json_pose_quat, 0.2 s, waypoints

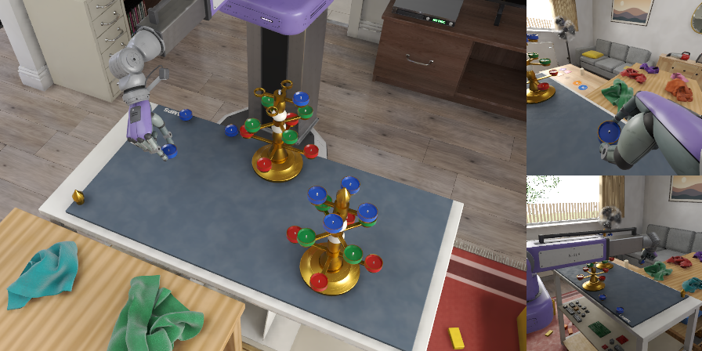R 771 200 204, -18 46 -87, 93 37 0, 17, tips 15 19 122, 15 70 123, 7 33 70, -8 29 64, -17 31 57. Base. Camera 1416 889 1163, -55 -35 -76, -53 85 0
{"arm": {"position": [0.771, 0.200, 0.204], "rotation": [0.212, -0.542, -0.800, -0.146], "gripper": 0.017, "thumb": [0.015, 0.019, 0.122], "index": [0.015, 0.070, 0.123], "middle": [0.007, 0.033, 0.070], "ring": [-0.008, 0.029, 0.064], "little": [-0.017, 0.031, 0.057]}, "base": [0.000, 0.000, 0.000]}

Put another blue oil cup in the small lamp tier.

{"arm": {"position": [0.715, 0.225, 0.245], "rotation": [0.224, -0.495, -0.829, -0.135], "gripper": 0.002, "thumb": [0.016, 0.036, 0.118], "index": [0.017, 0.056, 0.120], "ring": [-0.008, 0.029, 0.063], "little": [-0.016, 0.031, 0.058]}}
